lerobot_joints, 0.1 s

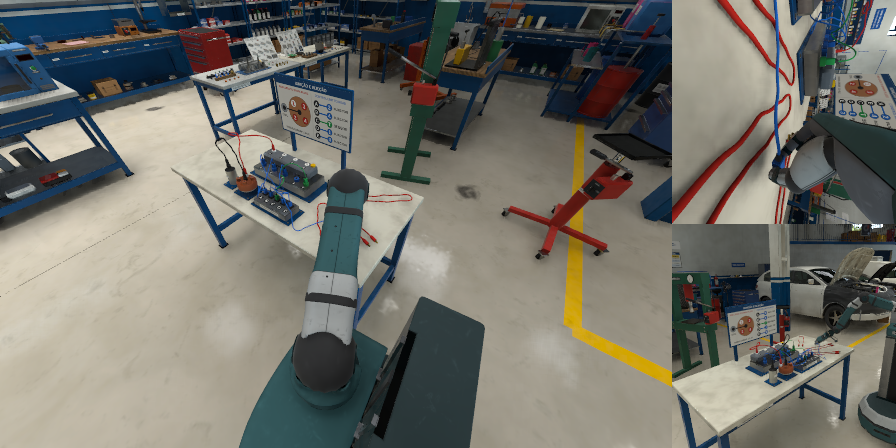R joints 69 63 88 -27 -60, 290 -665 834, -31 -65 -69, 90 -43 0, 5, tips 15 33 124, 16 61 125, 7 45 62. Torso joints 673. Base. Head -61 46. Camera -20 103 1626, 34 -60 -72, -87 -49 0
{"j1.pos": 69.2, "j2.pos": 62.5, "j3.pos": 88.1, "j4.pos": -27.1, "j5.pos": -59.7, "grip.pos": 5, "thumb_x.pos": 14.6, "thumb_y.pos": 33.4, "thumb_z.pos": 123.8, "index_x.pos": 16.1, "index_y.pos": 61.4, "index_z.pos": 125.2, "middle_x.pos": 6.6, "middle_y.pos": 45.1, "middle_z.pos": 62.3, "t1.pos": 673.3, "forward.pos": 0.0, "left.pos": 0.0, "turn_left.pos": 0.0, "pan.pos": -60.6, "tilt.pos": 46.1}

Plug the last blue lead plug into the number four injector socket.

{"j1.pos": 69.2, "j2.pos": 58.7, "j3.pos": 90.1, "j4.pos": -25.2, "j5.pos": -59.7, "grip.pos": 0, "thumb_x.pos": 17.2, "thumb_y.pos": 44.3, "thumb_z.pos": 120.5, "index_x.pos": 17.6, "index_y.pos": 50.1, "index_z.pos": 121.3, "middle_x.pos": 6.6, "middle_y.pos": 45.1, "middle_z.pos": 62.1, "t1.pos": 673.3, "forward.pos": 0.0, "left.pos": 0.0, "turn_left.pos": 0.0, "pan.pos": -60.6, "tilt.pos": 46.1}
